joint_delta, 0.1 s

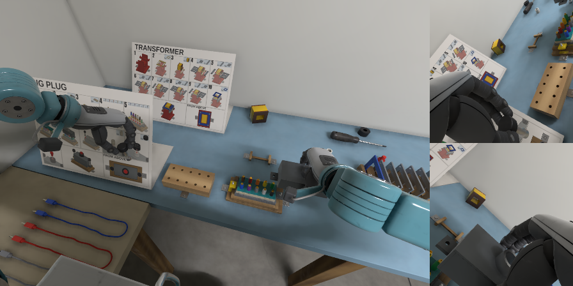R joints 58 41 -75 133 14 -92 79, 441 -129 151, 21 0 -98, 98 1 21, 56, tips 15 9 125, 21 79 125, 4 80 125. L joints 99 94 -101 131 80 -49 10, 378 334 198, 0 0 -100, -87 50 0, 18, tips 15 -29 124, 24 -62 125, 6 -61 125. Torso joints 382. Base. Head 15 48. Camera 121 20 576, 65 17 -74, 26 -97 0

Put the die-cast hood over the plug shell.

R507390482456477437511485t501521498i500486498m500494499 L499500499499500502499485t501489497i499506498m500504499 B500500500
